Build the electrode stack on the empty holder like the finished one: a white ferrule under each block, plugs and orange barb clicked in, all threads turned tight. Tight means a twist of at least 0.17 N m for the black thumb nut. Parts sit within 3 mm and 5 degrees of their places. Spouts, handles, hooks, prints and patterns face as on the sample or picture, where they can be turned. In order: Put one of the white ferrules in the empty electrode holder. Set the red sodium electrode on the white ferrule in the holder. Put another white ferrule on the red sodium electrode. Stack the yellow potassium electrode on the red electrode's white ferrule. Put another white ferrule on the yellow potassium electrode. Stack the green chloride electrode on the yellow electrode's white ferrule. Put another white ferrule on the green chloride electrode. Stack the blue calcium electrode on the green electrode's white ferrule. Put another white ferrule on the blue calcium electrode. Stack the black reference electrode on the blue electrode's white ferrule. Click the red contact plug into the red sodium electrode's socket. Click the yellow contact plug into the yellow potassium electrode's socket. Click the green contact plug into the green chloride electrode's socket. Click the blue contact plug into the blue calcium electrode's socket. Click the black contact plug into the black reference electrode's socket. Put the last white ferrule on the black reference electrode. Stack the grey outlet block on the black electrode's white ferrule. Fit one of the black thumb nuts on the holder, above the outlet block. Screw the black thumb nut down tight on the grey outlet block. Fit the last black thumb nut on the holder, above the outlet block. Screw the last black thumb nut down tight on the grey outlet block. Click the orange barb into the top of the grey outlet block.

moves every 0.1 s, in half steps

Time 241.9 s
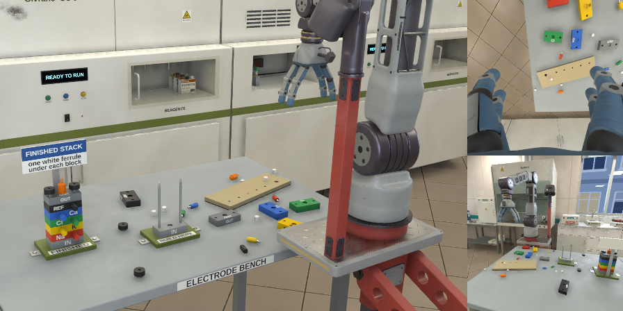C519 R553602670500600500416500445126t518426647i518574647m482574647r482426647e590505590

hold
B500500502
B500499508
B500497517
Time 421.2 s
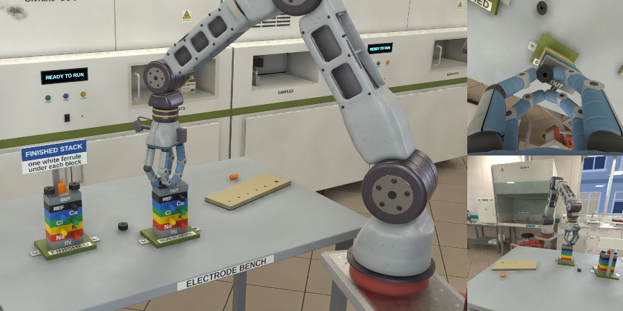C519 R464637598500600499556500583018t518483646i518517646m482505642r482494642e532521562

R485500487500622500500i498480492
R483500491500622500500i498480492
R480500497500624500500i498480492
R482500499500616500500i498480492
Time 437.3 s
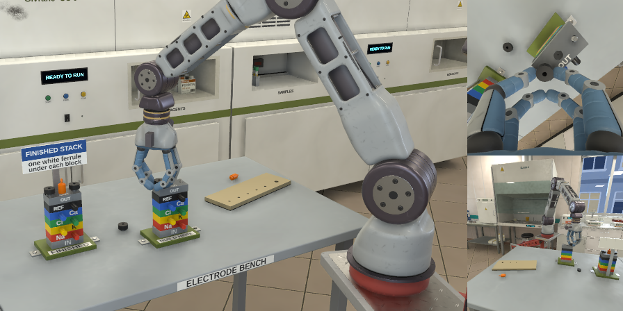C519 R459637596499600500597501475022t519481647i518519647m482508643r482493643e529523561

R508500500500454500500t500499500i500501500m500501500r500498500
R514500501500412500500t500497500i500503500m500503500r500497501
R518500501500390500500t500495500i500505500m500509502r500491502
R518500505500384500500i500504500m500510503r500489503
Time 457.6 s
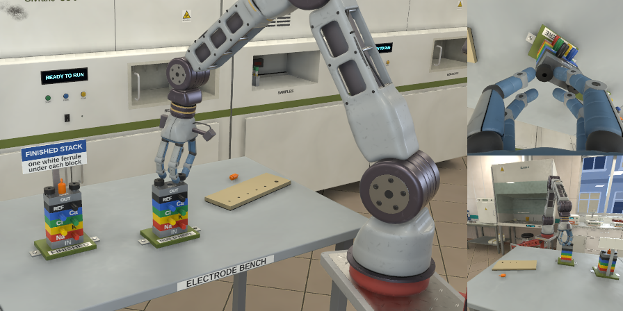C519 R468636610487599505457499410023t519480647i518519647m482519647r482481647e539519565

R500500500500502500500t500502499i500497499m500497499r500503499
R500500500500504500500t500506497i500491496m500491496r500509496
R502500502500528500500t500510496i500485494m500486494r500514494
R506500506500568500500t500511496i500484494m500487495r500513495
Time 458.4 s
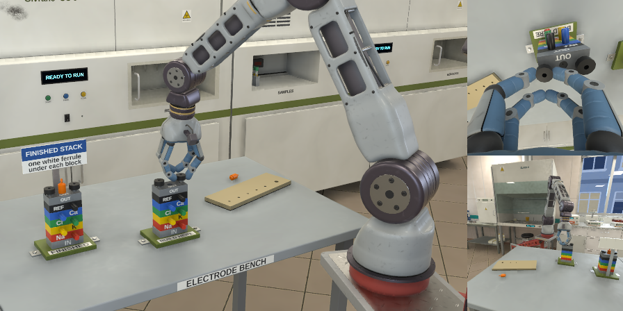C519 R471636612495599513405499468018t518483646i518517646m482506643r482494643e538519564

R516500499500612500500
R514500497500614500500
R514500495500616500500
R513500491500616500500
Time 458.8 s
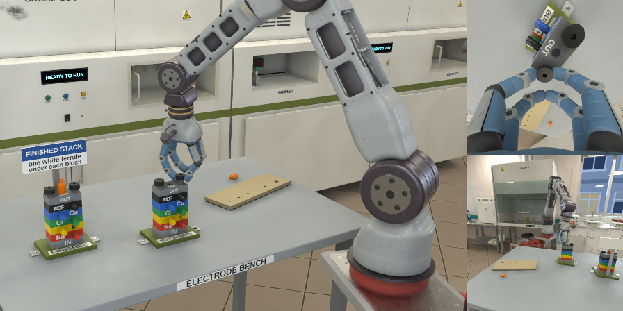C519 R474636612506599513412499547018t518483646i518517646m482506642r482494642e536520564

R511500489500618500500
R509500487500618500500
R505500484500616500500
R501500484500616502500
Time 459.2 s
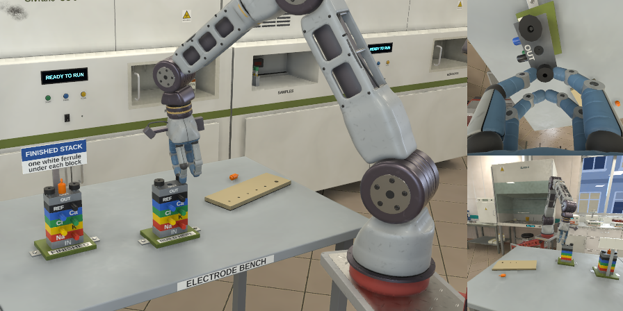C519 R476636609514599504477499597018t518483646i518517646m482506642r482494642e534522566

R499500484500616502500
R495500484498618500500
R493500486498618500500t500512495i499482493m500493497r500507497
R489500489500616500500
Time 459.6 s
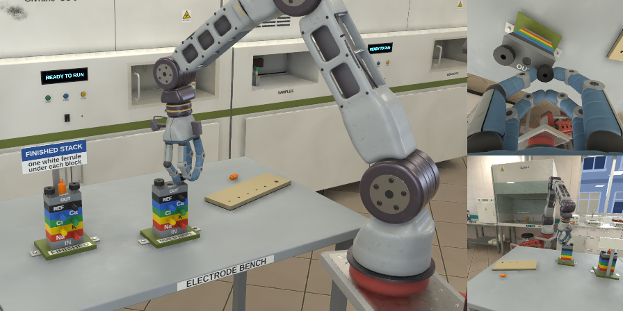C519 R476636606512599492558499582018t518483646i518517646m482506642r482494642e534522567

R487500491500616500500
R484500493500616500500t501511495i499483493m500494497r500506497
R486500495500608500500t501511496i499483494
R490500497500570500500i499483494
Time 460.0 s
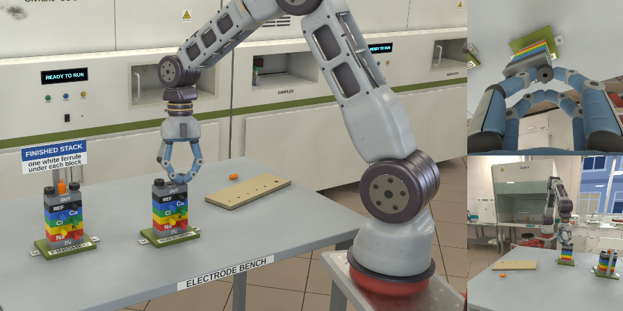C519 R472636604503599486599499513018t519483646i518517646m482506643r482494642e535522568

Ri499481493m500493497r500507497
R500500500500504500500t500512495i499481492
Rt500511495i499482493r500506497
Rt500508497i499487495m500495498r500504498
R500500500500500500500t500503499i500496499m500498499r500502499
Rt501500500i500501500m500501500r500499500
Rt500499500
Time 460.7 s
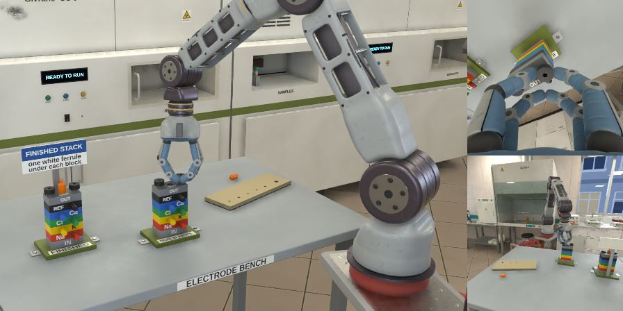C519 R472636604501599486600499501021t519482647i518519647m482507643r482493643e535522568

R500500500500494500500i500501500m500501500
R506500502500454500500t500499500m500501500r500499500
R512502503500410500500t500497500i500503500m500503500r500497500
R514502505500386500500t500495500i500505500m500509502r500491502
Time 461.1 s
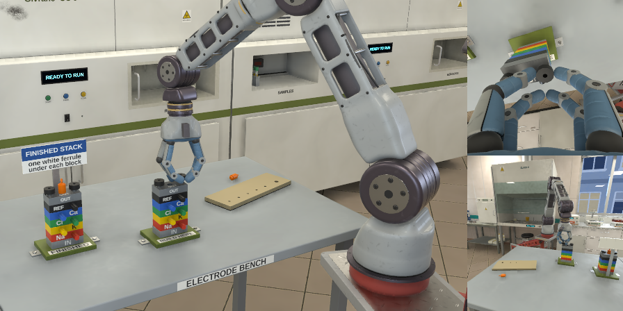C519 R474636604506599488590499543026t519479647i518521647m482509643r482491643e534522568

R513500509500382500500t500495500i500505500m500512503r500488503
R511500511500382500500t500498500i500502500m500511503r500489503
R509500513500384500500m500507502r500493502
R505500514500384500500i500499500m500504501r500496501
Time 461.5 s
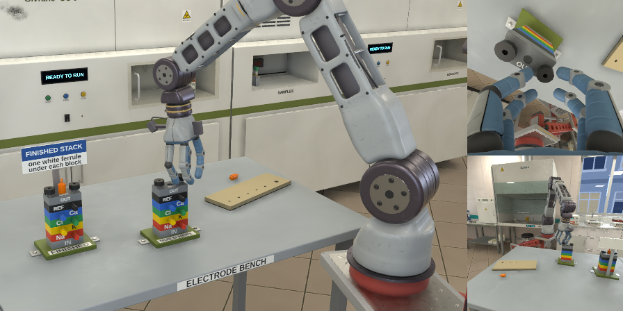C519 R476636607513599497528499596032t519476647i518524647m482521646r482479646e533522567

R503500516500382500500
R499500516500382500500m500502500r500498500
R495500514500382500500
R491500513500382500500
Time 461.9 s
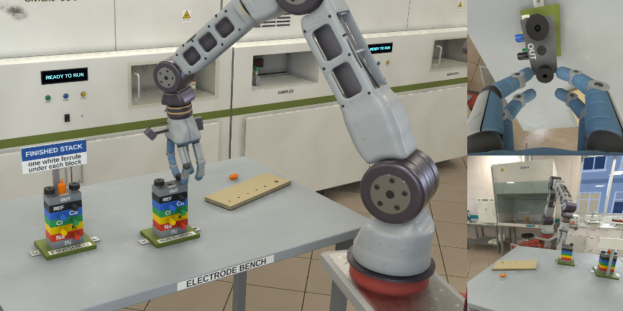C519 R476636610511599508445500584032t519476647i518524647m482523646r482477646e534521565

R489498511500382500500
R487500509500384500500
R486500507500384500500
R486500505500384500500
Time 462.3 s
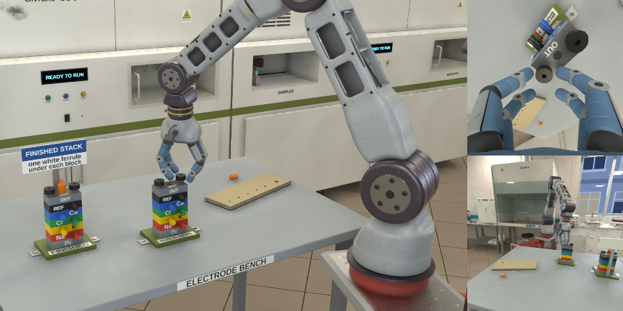C519 R472636613502599513401500515032t519476647i518524647m482523646r482477646e536520564

R486498501500386500500
R486500497500390502500
R486500495500392502500
R488500491500392500500
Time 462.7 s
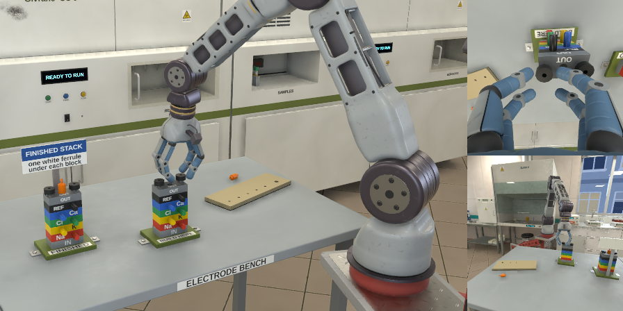C519 R469636612491599510420499439032t519476647i518524647m482523646r482477646e538519564

R489500489502392500500
R492500492502416500500
R496500496500458500500
hold
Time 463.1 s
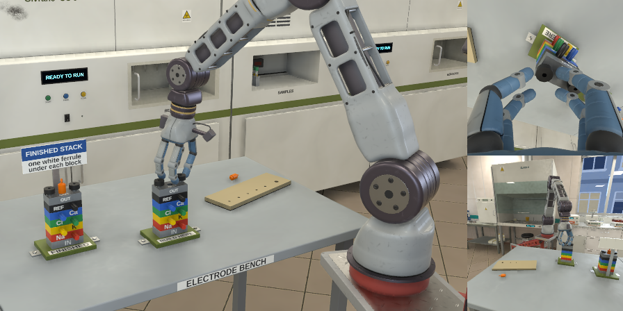C519 R468636610487599505457499410032t519476647i518524647m482523646r482477646e539519564

hold
R500500500500500500500
hold
Rt500504500i500496500m500497500r500503500
Rt500505500i500495500m500495500r500504500
R500500500500502500500t500505500i500495500r500504500
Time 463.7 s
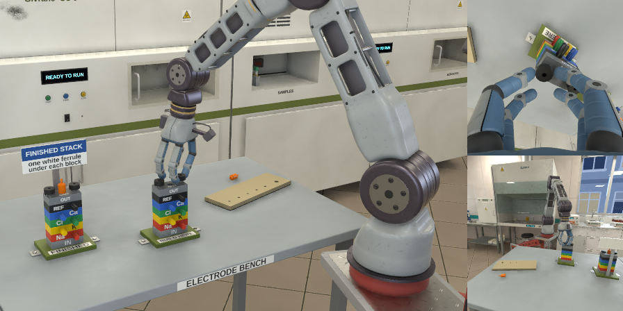C519 R468636610487599505457499410024t519480647i518520647m482520646r482479646e539519565

Rt500505500i500495500m500495500r500504500
R500500500500502500500t499500500m500496500r500504500
R500500500500504500500t500504498i500495498m500496499r500504499
R502500502500528500500t500510496i500488495m500490496r500510496
